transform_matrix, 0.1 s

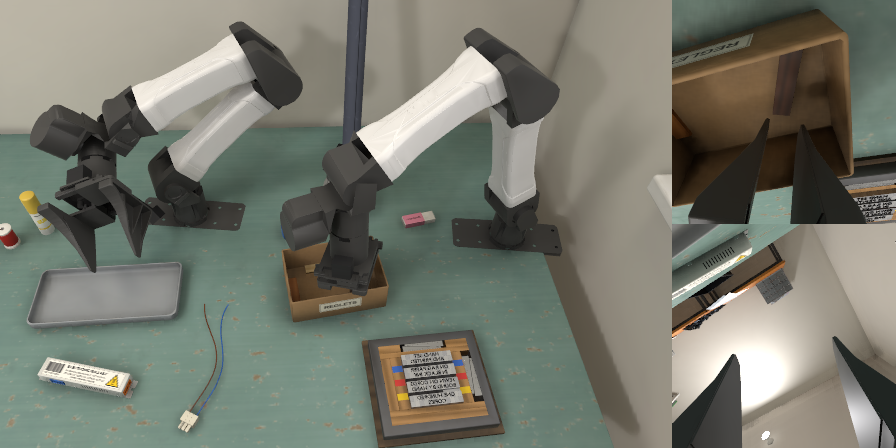R 265 -341 127, 94 28 -18, -21 92 33, 75. L 206 26 46, 15 4 -99, 17 98 7, 24. Camera 735 34 795, -65 -5 -76, -9 100 1
right matrix: -0.262 -0.208 0.942 0.265 0.275 0.920 0.279 -0.341 -0.925 0.332 -0.184 0.127; gripper: 0.075
left matrix: -0.975 0.169 0.148 0.206 0.176 0.983 0.042 0.026 -0.138 0.067 -0.988 0.046; gripper: 0.024

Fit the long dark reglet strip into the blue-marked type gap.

left matrix: -0.959 0.117 0.260 0.203 0.131 0.991 0.039 0.026 -0.253 0.072 -0.965 0.034
